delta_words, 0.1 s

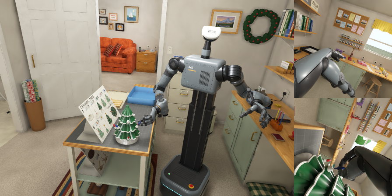R -8 677 1097, -93 32 -18, 20 1 -98, 1, tips 17 34 123, 24 58 125, 6 45 65, -13 42 58. L 606 498 899, -75 46 -48, -43 22 88, 96, tips 17 13 122, 29 -106 123, 6 -107 125, -18 -107 121. Base. Camera 836, 2 41 91, 100 -5 0

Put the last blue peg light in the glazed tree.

R left 3 down 5 away 1 tipaway 0 close 1t501506498i499494498m500500500r500499500 L right 0 B500500500
